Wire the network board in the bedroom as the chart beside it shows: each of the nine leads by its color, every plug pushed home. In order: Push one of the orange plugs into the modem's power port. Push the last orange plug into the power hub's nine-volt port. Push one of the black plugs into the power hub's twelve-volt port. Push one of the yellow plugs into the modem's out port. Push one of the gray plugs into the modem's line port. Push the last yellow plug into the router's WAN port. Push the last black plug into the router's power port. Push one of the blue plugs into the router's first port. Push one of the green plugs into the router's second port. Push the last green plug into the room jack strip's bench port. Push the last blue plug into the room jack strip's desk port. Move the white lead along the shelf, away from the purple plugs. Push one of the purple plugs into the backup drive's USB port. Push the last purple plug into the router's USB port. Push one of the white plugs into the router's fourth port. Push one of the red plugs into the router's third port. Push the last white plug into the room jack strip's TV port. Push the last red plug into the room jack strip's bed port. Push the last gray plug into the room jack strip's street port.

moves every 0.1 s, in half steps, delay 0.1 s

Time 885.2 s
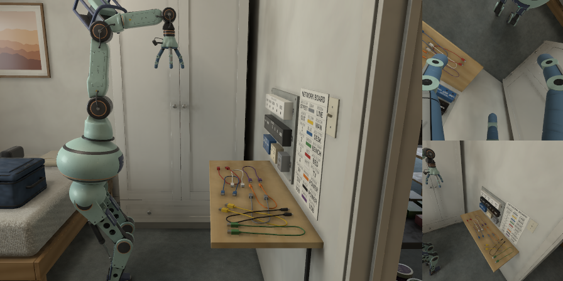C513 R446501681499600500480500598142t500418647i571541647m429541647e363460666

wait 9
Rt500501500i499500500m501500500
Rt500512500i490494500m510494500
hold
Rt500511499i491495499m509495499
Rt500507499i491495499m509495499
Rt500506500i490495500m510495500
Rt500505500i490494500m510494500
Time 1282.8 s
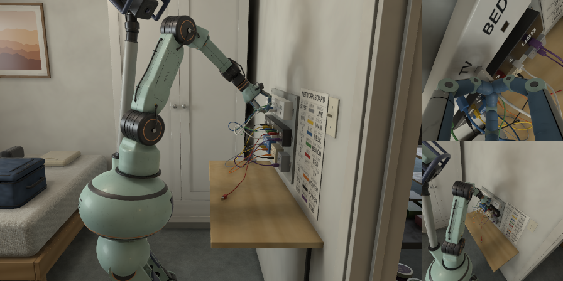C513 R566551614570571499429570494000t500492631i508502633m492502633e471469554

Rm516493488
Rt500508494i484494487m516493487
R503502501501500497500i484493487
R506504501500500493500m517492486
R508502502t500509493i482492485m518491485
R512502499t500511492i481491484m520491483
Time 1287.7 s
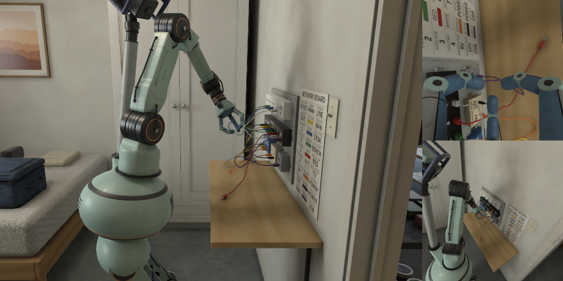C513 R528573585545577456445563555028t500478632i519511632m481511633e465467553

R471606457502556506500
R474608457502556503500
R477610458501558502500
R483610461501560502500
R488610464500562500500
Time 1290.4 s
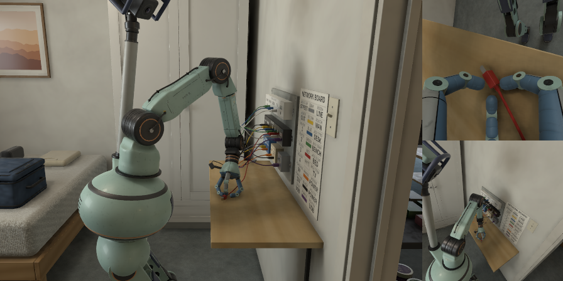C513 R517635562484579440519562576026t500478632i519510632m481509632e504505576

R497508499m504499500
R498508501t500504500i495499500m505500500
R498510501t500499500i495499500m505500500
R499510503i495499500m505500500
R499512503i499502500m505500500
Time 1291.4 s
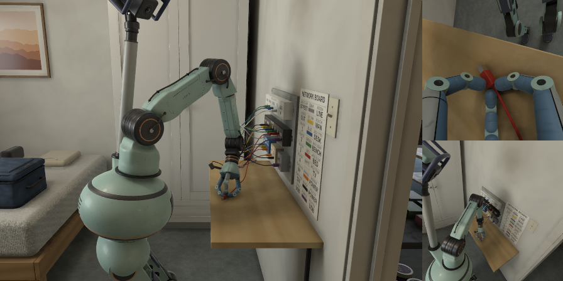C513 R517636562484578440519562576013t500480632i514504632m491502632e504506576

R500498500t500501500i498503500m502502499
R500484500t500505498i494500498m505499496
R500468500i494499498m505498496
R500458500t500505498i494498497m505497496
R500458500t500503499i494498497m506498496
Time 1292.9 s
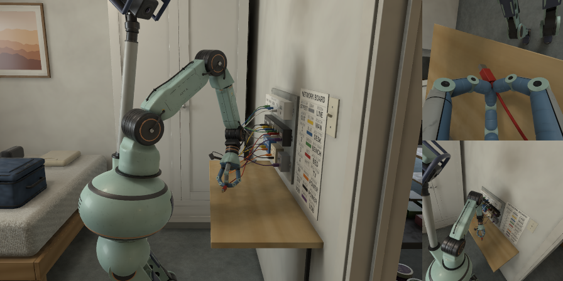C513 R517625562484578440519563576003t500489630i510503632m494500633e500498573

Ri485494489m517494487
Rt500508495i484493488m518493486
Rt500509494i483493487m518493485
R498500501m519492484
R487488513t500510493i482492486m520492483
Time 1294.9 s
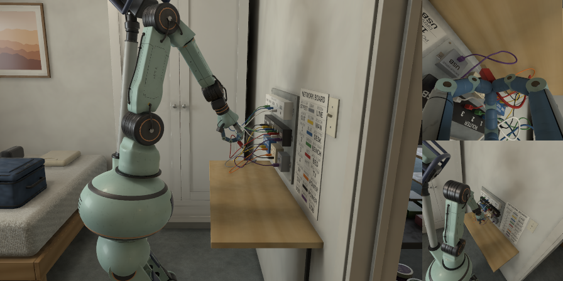C513 R531579590546586525445505583001t500490632i509503633m494500634e457462537

R516480506513488491500
R519480504512490489500
R518480502511490488500
R517480503511490488500
R519478504514488486500
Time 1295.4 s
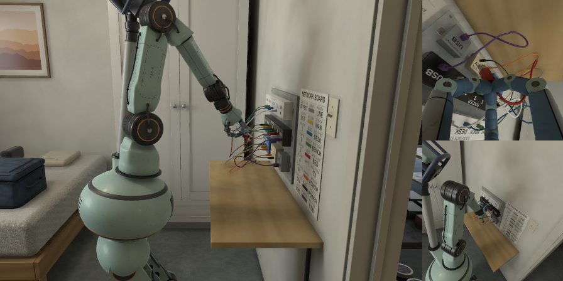C513 R536573592550577540436502577001t500490632i509503633m494500634e455461534

R530468506525482476500
R540460507531476467500
R541462504534480465500
R537468502536484464500
R532472501538490463500
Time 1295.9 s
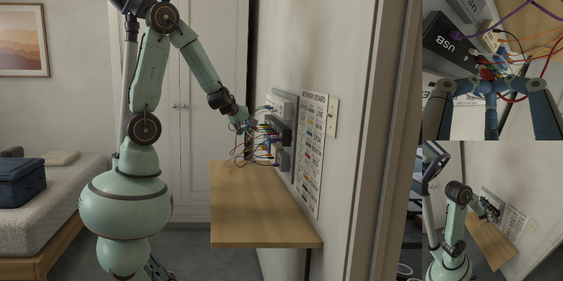C513 R545564594557550566424501565001t500490632i509503633m494500634e459462535

R529474500538494463500
R531472499540502462500
R532468501540510459500
R531468499540516459500
R531474499533518463500
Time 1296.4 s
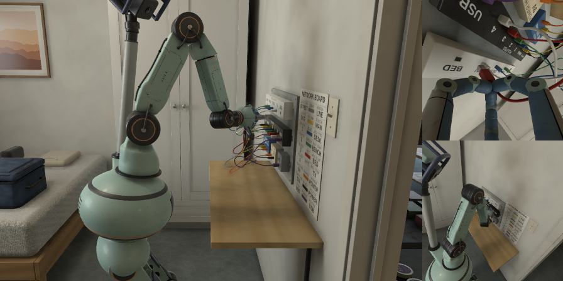C513 R553554594567503574426507567001t500490632i509502633m494500634e479470539

R538484499522514476500
R536494500511508488500
R522498500
R506500501
R499502503502500499500
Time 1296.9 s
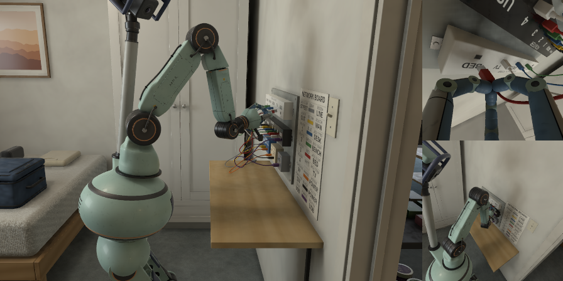C513 R561550594572482567433508574001t500490632i509502633m494500634e492478544

hold
hold
hold
hold
hold
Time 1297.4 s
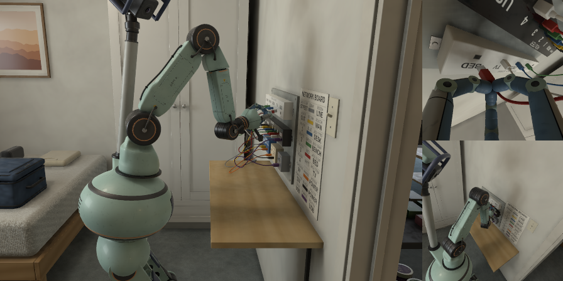C513 R561550594572481567433508574001t500490632i509502633m494500634e493478544

hold
R504500499506502508500
R506500498513502516500
R506500501517502518500
R507502500515504516500
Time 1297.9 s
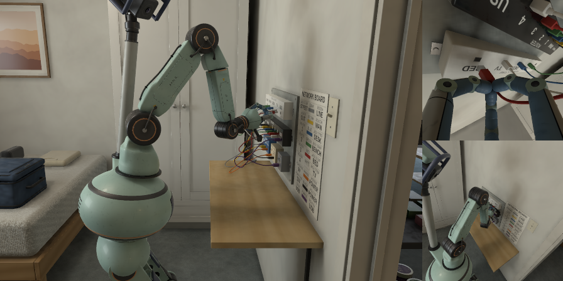C513 R562550594574483565434498575001t500490632i509502633m494500634e492478545

R504502499509504511500
hold
hold
hold
R506500501
R508500502500498500500
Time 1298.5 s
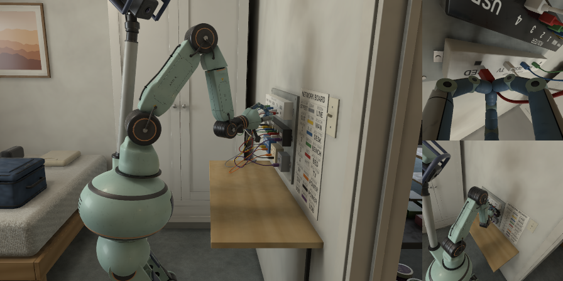C513 R563551594576484563435490576001t500490632i509502633m494500634e491477546

R507500500
R507500500
R507500500
R507500500
R506500498
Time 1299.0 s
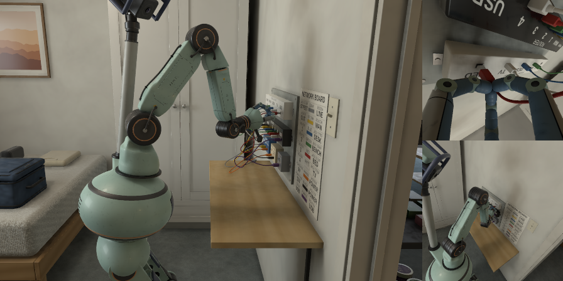C513 R565551594576484563435490575001t500490632i509502633m494500634e492478545

R504500499
R503500501
hold
hold
R504500499
R509500499
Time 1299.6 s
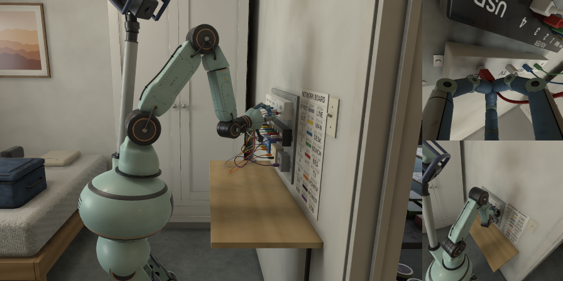C513 R566551594576484563435490575001t500490632i509502633m494501634e492478545

R512500499
R514500500
R516500499
R516498499
R519498500
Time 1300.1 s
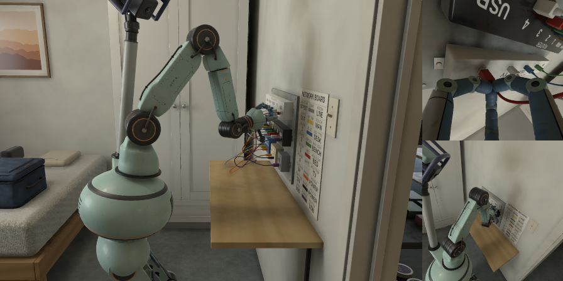C513 R567551594575484564435490575001t500491632i509503633m494501634e493479545

R522500500
R520502501
hold
hold
R506500501
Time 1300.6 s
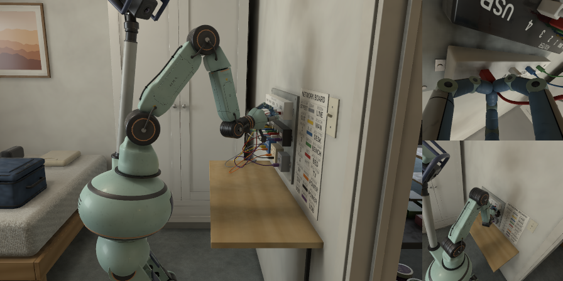C513 R569551594575484564435490575000t500491632i509503633m494502634e494479545

R498500501
R494500502m522489480
R491500501
hold
Ri479491482
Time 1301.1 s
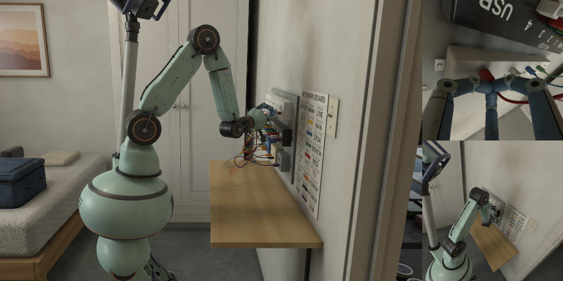C513 R568551594576484563435490575000t500490632i509502634m495501634e493479545

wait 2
Rt500510491i482493484m519492482
Rt500502496i493499492m507499491
Rt500492499i505506497m492508497
Rt500488501i510509499m487511498
Rt500489502i512510501m485512500
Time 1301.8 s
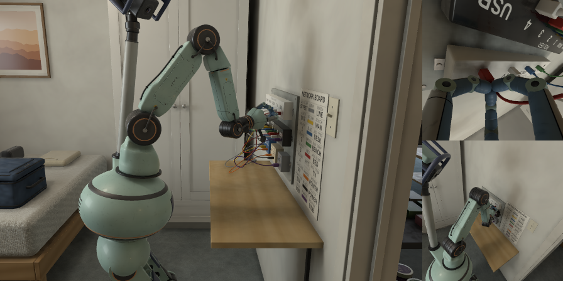C513 R568551594576484563435490575002t500489631i509502632m493501632e493479545

Ri508506501m490507501
Rm496502500
Ri500501500
Ri499500500m501499500
R498500501
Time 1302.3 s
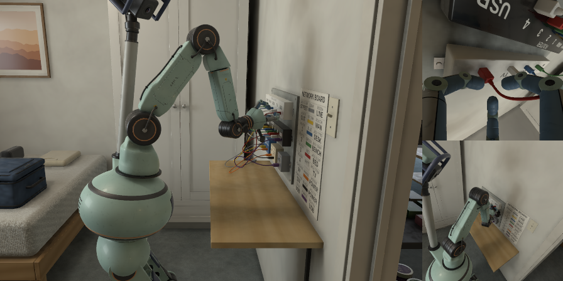C513 R567551594576484563435490575029t500478633i520512632m480511632e493478545

R487502492
R468504478
R458512458493496504500
R457524447480486513500
R465532447466480518500
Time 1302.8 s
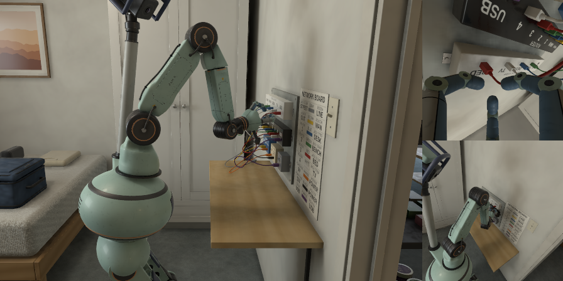C513 R561553588574488566433491574028t500478633i519511632m481511632e491477543

R472536458455476523500
R477534472446478524500
R475528483441482520500
R471524495440488518500
R466522503439492516500
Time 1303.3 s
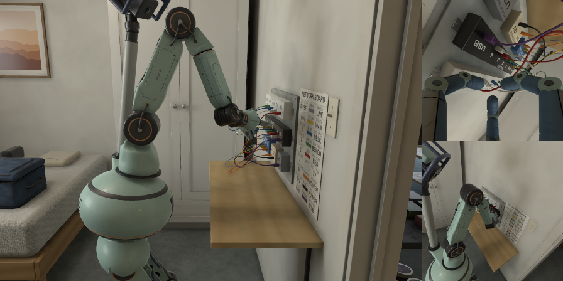C513 R552563580559533573421508561028t500478633i519511632m481511632e475467533

R463524513441496513500
R463526520446500512500
R461528524447502511500
R456528524448502508500
R452530525448502505500
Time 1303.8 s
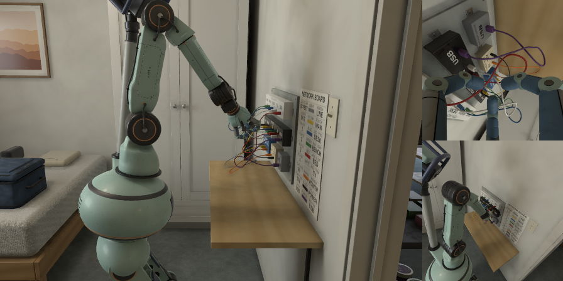C513 R542570583552571547418527550028t500478633i519511632m481511632e455461533

R447528525450504504500
R437530525452502503500
R427532524453502502500
R422528523457502500500
R419526522457500497500
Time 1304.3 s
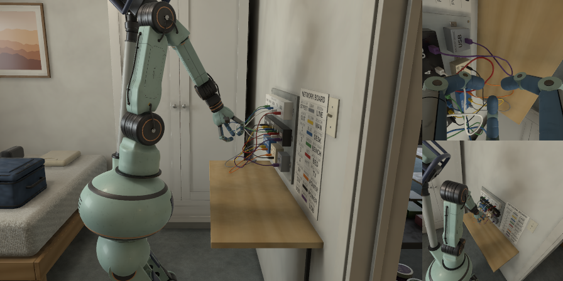C513 R525578589552585510418546535028t500478633i519511632m481511632e454461535

R421530533461498495500
R431536551468494495500
R445542572476488497500
R462548595487482499500
R474550609497480499500
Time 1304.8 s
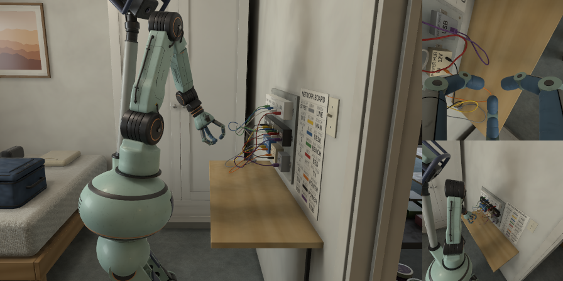C513 R507586603557581489420558515028t500478633i519511632m481511632e459466554

R478550608501480502500
R480550607503480501500
R482550608502480499500
R492550608502486499500
R509550612
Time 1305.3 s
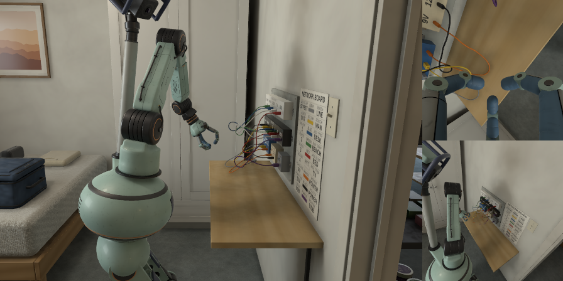C513 R501600632559581498419559500028t500478633i519511632m481511632e461478579

R522548613
R527546609
R526548605503498501500
R524548597
R521542582
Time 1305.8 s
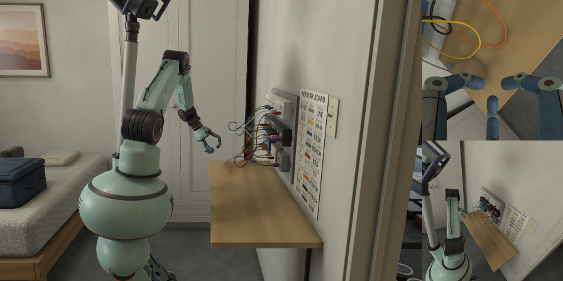C513 R506613662559581499419559499028t500478633i519511632m481511632e463498600

R516530557
R511520531504498499500
hold
hold
hold
